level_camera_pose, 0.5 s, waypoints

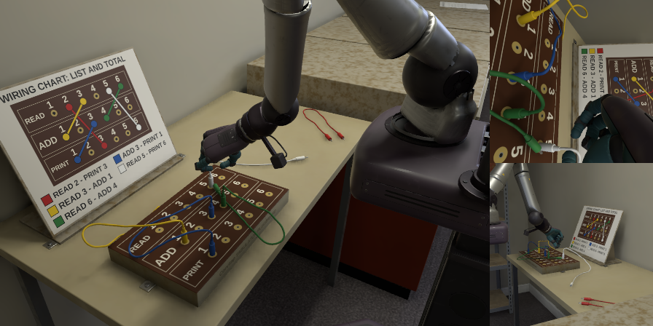R -70 505 800, -19 84 51, -94 0 -35, 7, tips 18 31 107, 18 63 108, 6 43 74, -10 40 66, -22 39 60. Base. Camera 612, 0 52 85, 100 0 0
R483626450481584551406500465007t500500500i500500500m500500500r500500500l500500500 B500500500

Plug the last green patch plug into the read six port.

R482632450478581555407500464007t500500499i499500500l501499500
